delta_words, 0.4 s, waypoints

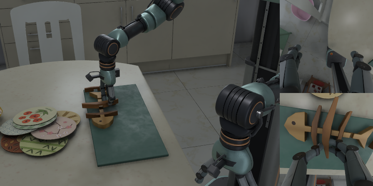R -126 711 1203, -2 100 5, -39 -5 92, 10, tips 0 -15 145, 12 13 147, -12 12 146. L 191 591 581, 0 100 0, -69 0 72, 126, tips 0 75 145, 12 -74 147, -12 -74 147. Base. Camera 773, 0 49 87, 100 0 0

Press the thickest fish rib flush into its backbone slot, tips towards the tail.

R down 3 away 6 tipaway 1 cw 3 close 10t500515493i500488495m500489496 L right 0 tipaway 0 B500500500
